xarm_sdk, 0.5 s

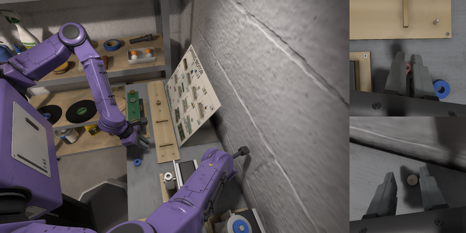R 670 -290 54, 47 6 -88, 12 -99 -1, 35. L 426 -32 46, 40 -22 -89, -49 -87 0, 12. Base. Camera 374 -417 721, 29 54 -79, 87 -49 -2
right.set_servo_cartesian([669.6, -290.0, 53.7, -179.7, -28.1, 6.7])
right.set_gripper_position(317)
left.set_servo_cartesian([426.4, -32.1, 46.4, 179.9, -27.0, -29.1])
left.set_gripper_position(108)
base.move(0.0, 0.0, 0.0)

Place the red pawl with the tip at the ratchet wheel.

right.set_servo_cartesian([669.5, -290.0, 53.8, -179.7, -28.1, 6.7])
left.set_servo_cartesian([435.6, 2.8, 140.2, 180.1, -27.0, -51.9])
left.set_gripper_position(82)
